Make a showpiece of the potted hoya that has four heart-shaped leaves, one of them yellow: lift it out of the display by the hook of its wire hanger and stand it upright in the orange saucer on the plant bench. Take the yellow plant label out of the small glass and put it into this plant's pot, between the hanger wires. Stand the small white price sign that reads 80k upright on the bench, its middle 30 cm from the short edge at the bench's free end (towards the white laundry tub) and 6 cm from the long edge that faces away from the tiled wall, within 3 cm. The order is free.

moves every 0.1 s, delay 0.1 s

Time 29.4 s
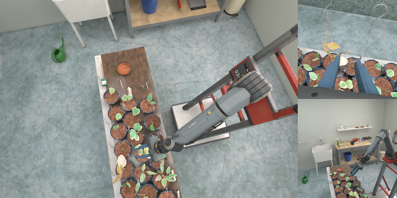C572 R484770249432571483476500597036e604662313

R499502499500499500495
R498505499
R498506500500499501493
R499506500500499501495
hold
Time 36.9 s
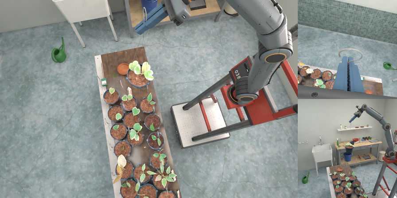C572 R491626352425563481474497596002e625648350

R492504556502501501500
R489509555502501501500
R488513554
R486520550501501500500
R483526547501501500500
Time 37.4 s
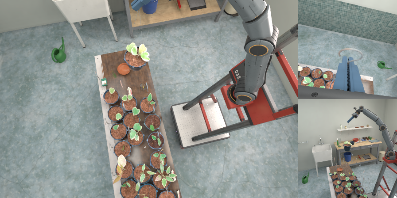C572 R485631382424563483474495597002e616652361

R483531542501501500500
R481536539501501499500
R480540534
R479542531
R478544529500500499500
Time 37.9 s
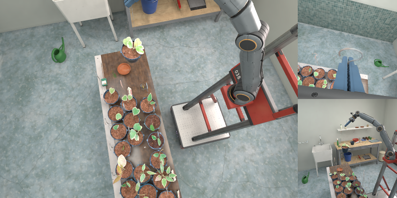C572 R475649403424563484475494597002e610656369

R479544529
R479545529500501498500
R479544529
R478543529501500499500
R479544529
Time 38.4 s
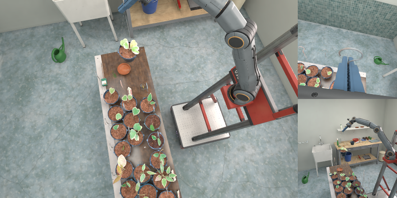C572 R463673418425564485475495597002e603662376

R479544528500500499500
R480544527
R480545526500501499500
R481547525500501499500
R481548522500500498500
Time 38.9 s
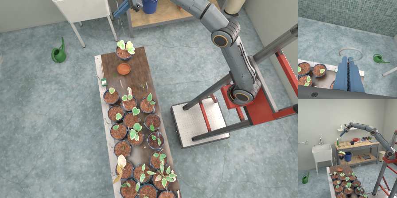C572 R452698433426565484475495597002e592673386

R482550521500500498500
R483551518500500498500
R485551516
R486552514499501498500
R487554513499501497500
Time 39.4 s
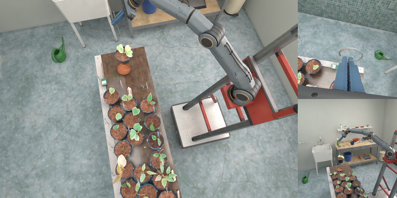C572 R443722442428567484475496597002e582687395

R488555510499500497500
R489554508499500498500
R491549506499500498500
R492543504499500497500
R495531503
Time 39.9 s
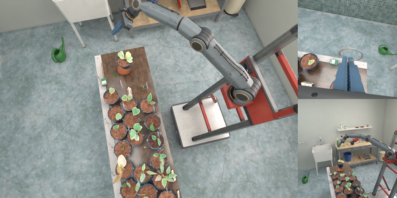C572 R436754447431570482475500597002e574703400

R497519502
R500507501
hold
R501499499500500499500
R500499499
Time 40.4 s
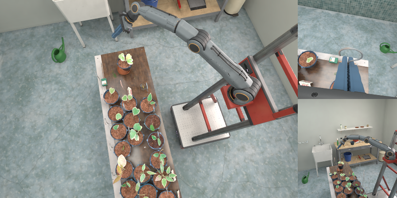C572 R435761448432571482475500597002e572709401

hold
hold
hold
hold
R500499500
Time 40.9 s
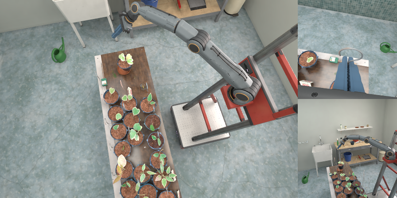C572 R435761448432571482475500597002e571709402

hold
hold
hold
R500500500
R498502500500500501500
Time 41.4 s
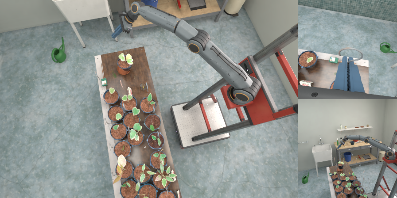C572 R435761448432571482475500597002e571709402

R496505499500500502500
R495510499499500503500
R495514498
R497516499500500501500
R499516499
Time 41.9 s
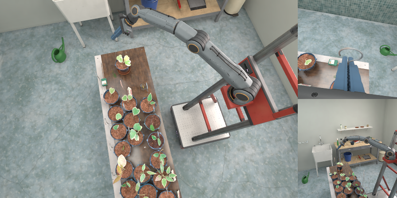C572 R433766447429568481475500597002e571711402

R501512500
R501509500
R501504500
hold
hold
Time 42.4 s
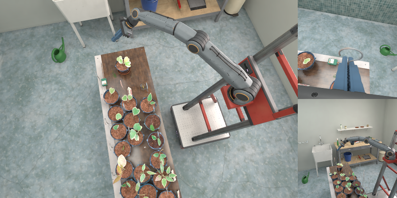C572 R433771447429568482475500597002e571711402

hold
R500503500500500500532
hold
hold
hold
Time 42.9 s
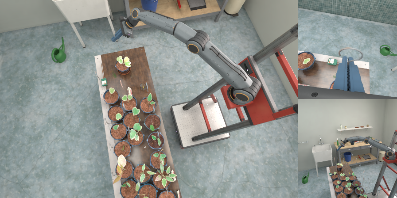C572 R433771448429568482475500597002e571711402

hold
hold
hold
hold
hold
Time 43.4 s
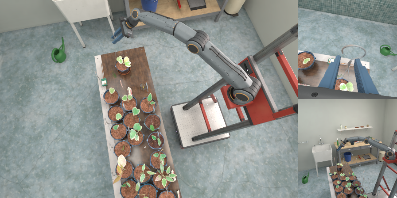C572 R433772447429568482475500597034e571711402

hold
R505496500
R512491501499500499500
R522483504
R529482506500501498503
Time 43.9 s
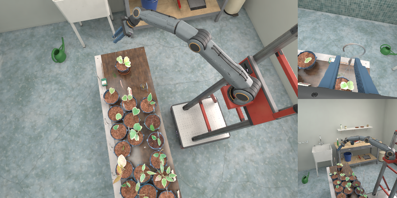C572 R436769448429568481475501597034e572708402

R535491506500504495500
R537509506501508491508
R538531506502511488500
R539546504503513486506
R537556503505514485500
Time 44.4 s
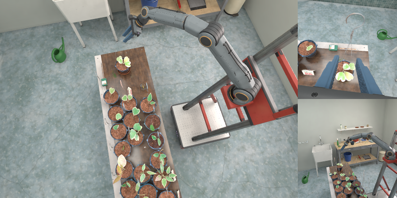C572 R453771451435576490486501599042e582690398

R537558501508514486508
R534559499510514488500
R531558496511512491509
R524556490512509495500
R516553483512506498509
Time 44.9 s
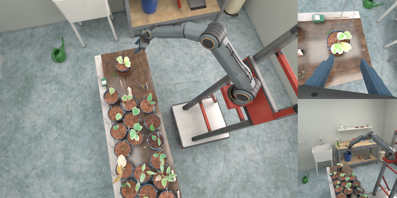C572 R473804451454587518511486598065e582685392

R506545476508501502500
R498535472504498504500
R496530472503497505506
R495526472502497505500
R495520474500496504500
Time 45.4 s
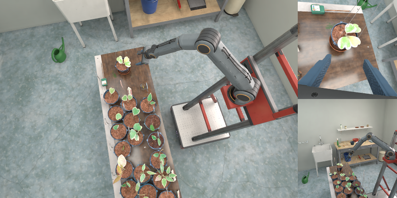C572 R475825438450582527512476596080e576688387

R494517474498496504500
R494517473497496504500
R495519468496494504506
R493525456494492505500
R492531446492491506504
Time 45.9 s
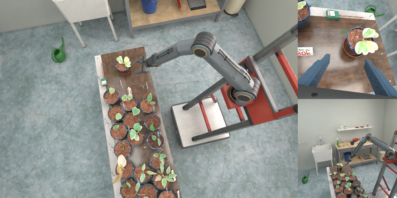C572 R472835423441579519505481598086e572692384

R494533445491491505500
R495535448491492504500
R495537454492493503500
R494539463493494502504
R493540473494495501500
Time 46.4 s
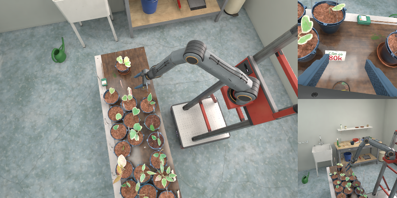C572 R469854396435576498492495600095e563704380

R493536483496497501500
R494525492
R496514498
R498506500
hold
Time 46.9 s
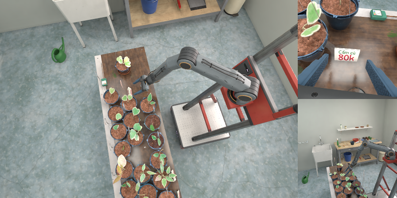C572 R466868389434575492489500599094e557718380

hold
R497504500500499500500
R493510499500498500500
R488519499500497500500
R483524498500497500500
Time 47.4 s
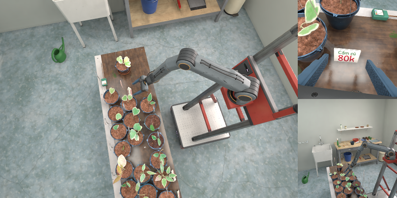C572 R464871389434575491487500599094e556721380

R482526498500498500500
R484523498
R488517498500499501500
R491512499
R495506500
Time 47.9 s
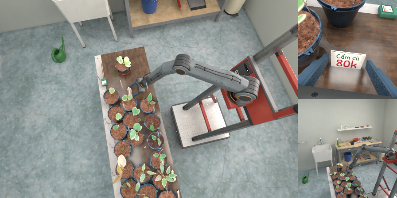C572 R456882388435575489483500599094e552736380

hold
hold
hold
R501500500500500500495
hold
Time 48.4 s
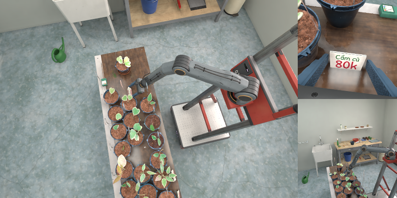C572 R455883388434575489483500599094e552738380

R500500500500500500495
R500500500500500500495
R500500500500500500495
hold
R500500500500500500495
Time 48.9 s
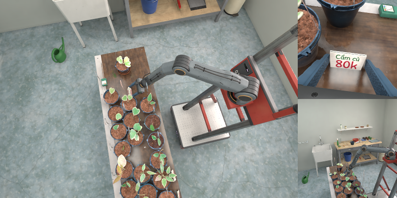C572 R455883388434575489483500599085e552738380

R500500500500500500495
hold
R500500500500500500495
hold
R500500500500500500495
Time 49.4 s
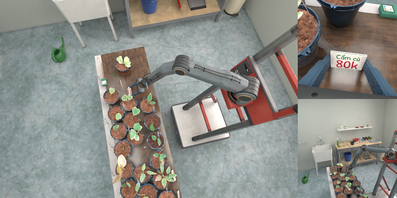C572 R455883388434575489483500599080e552738380

R500500500500500500504
hold
hold
R500493502
R500486506500501500500
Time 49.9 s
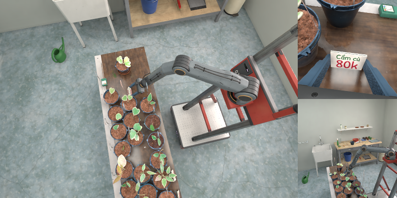C572 R455883388434575489483500599079e552738380

R501477515
R505473523
R512479535
R518490544500499499500
R524497549500498499500
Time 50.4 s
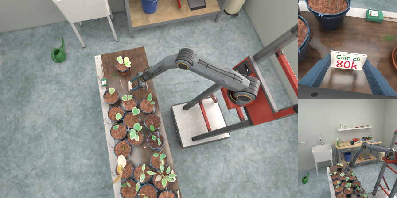C572 R459873400434575489484500599079e556729386

R528499549500498500500
R532500547500498500500
R535500545500498500500
R537500542501498500500
R538501540500498500500
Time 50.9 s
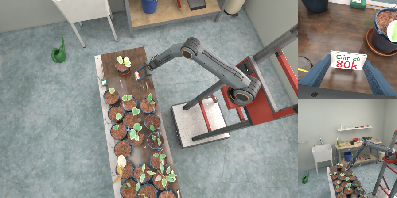C572 R475872426435575487480500598079e565728403

R536503536
R531508530500499500500
R520518518
R510526510
R503524503
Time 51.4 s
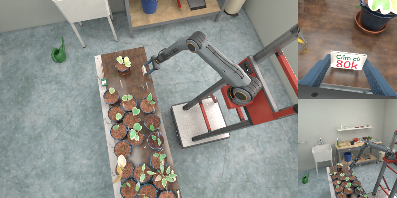C572 R490878441435575485478500598079e575731416

R501516501
R500507500
hold
hold
hold
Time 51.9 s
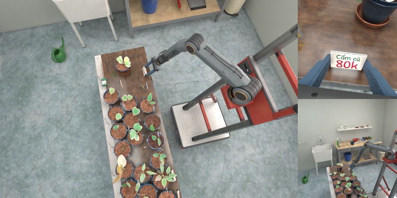C572 R490883441435575485478500598079e575737418

R500501500500499500515
hold
hold
hold
hold
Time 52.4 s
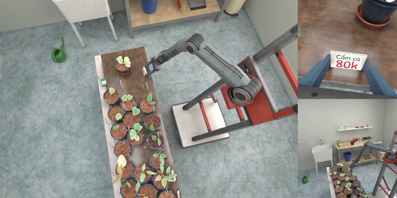C572 R490883441435574485477500597089e575738418

hold
hold
hold
R502493500
R505486501
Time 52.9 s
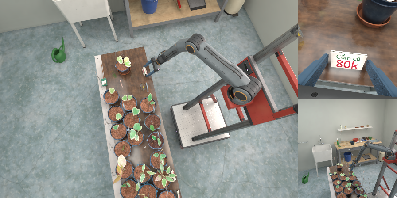C572 R490884441435575485477500597094e575738418

R508474502502500499500
R509467504505499499495
R504466506511497499500
R498474508516495497489
R492482507521492495500
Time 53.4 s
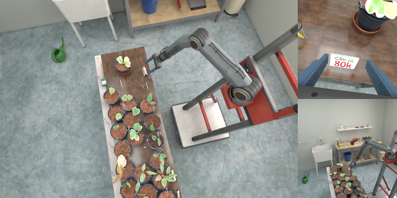C572 R493869444436577492475489596094e577723416

R489488507523491494483
R491492504523490491500
R493492501523489489493
R496491497521488487500
R499491494518488486494
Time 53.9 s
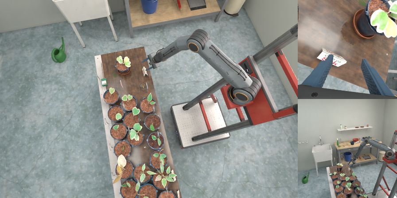C572 R489863446447584514454458578070e572713405

R500494493513491488500
R500496493508494491500
R500497495505495494500
R500496494504495494500
R501497493504495494500
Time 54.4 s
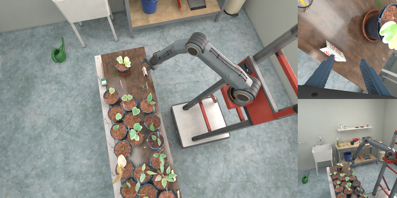C572 R489860442459588523436454561064e568709397

R501497493504495493493
R502495486504491489500
R502492475505485484486
R503491464503481481500
R502491459501480481494
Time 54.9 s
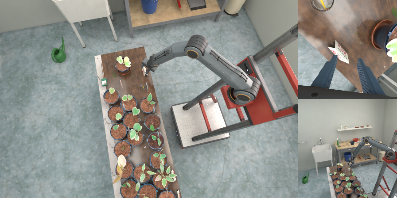C572 R490857434473593525418464544050e566706390

R501490455498479482500
R500489449495478484495
R499489447492478486500
R497489445490478488496
R496492451490481490500
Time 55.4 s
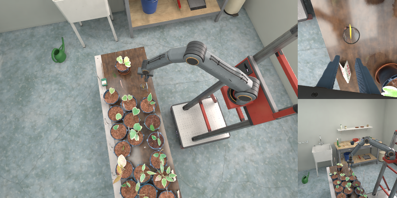C572 R490852408493599512401492509035e563703378

R496496460491484493500
R497504475493490496500
R499510488496495499500
R500509496
R500504499
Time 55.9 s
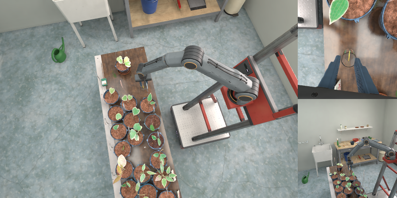C572 R489852393501600501401501489035e560705373

hold
hold
R500504500500498500500
R499509500500496500494
R499518500500494500500
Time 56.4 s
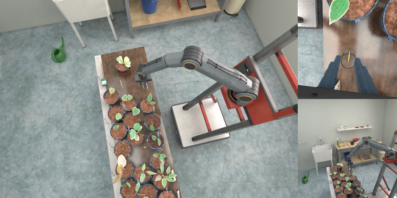C572 R489855393501600500401501486035e559706373

R499524501500493500489
R499525501500495500500
R500521500500497500487
R500517500
R500512500
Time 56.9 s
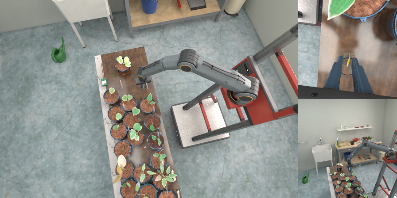C572 R489866393501600500403501478022e556715374

R500506500
hold
hold
hold
R500500500500500500478
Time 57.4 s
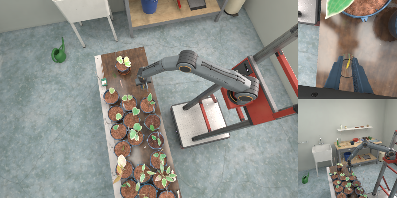C572 R489868393501600500403501478022e555717375

hold
hold
hold
hold
hold
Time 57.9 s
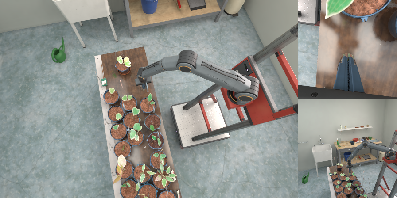C572 R488868393501600500403501478001e555717375

hold
hold
R501493499
R501484498
R501471496
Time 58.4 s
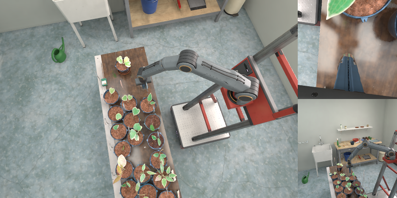C572 R489866393501600500403501478000e555716375

R501461495
R501458497502500499500
R500465503504499499500
R498479517510497500500
R496491531516494501500
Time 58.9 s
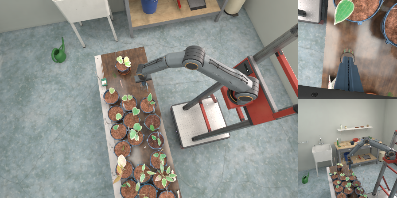C572 R489849392501600503403501477000e561703371

R488498540520492503500
R479497543522490505500
R470495538522488507500
R464492530521485509500
R460491519519484511500
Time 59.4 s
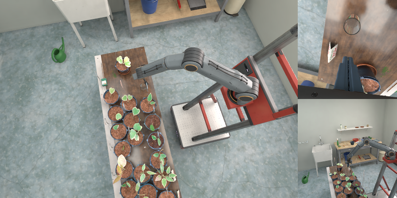C572 R481846411491593535407505463000e559704369

R457491510516483511500
R459496503512484510500
R466502500508487508500
R477508500504492505500
R487511502502496502500
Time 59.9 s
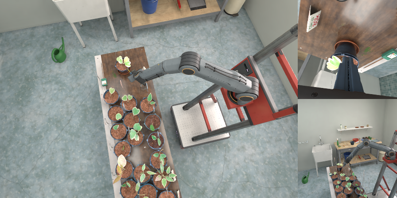C572 R459844416462578550421501439000e556709367

R495508503501498501500
R498503501
hold
hold
hold
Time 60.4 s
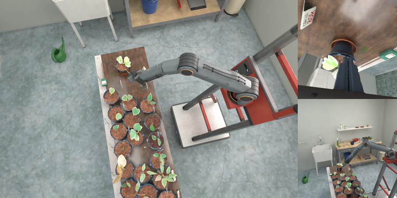C572 R457846417460577550422501437000e555713367

hold
R497502504
R493504508
R487508514
R481510519
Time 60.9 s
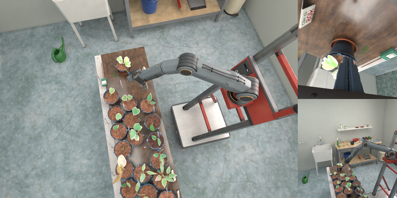C572 R455848419460577550422501437000e554714368

R479512523
R481511523
R482511521
R483511520
R485511519
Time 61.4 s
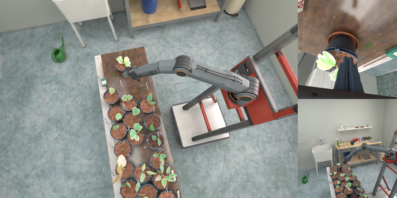C572 R445854430461577550422501437000e552729374

R487510516
R490509512
R494507508
R497505504
hold
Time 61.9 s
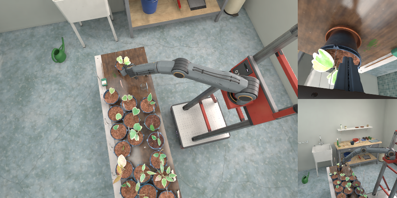C572 R440859437460577550422501437000e551742377

hold
hold
R500499500500500500513
hold
hold
